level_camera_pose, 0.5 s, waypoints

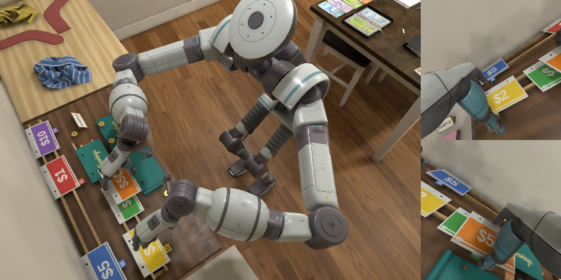R -341 1148 571, -1 100 -2, -82 -2 -57, 67, tips 22 -1 154, 22 118 155, 9 55 79. L -180 1114 339, 0 100 -1, 83 0 55, 80, tips 22 10 153, 22 -127 154, 9 -55 93. Camera 1218, 1 83 55, 100 -1 0
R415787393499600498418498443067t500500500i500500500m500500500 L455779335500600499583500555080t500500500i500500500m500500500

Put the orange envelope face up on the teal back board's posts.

R433789413500600499418499443051t501516501i501485502 Lm500501500
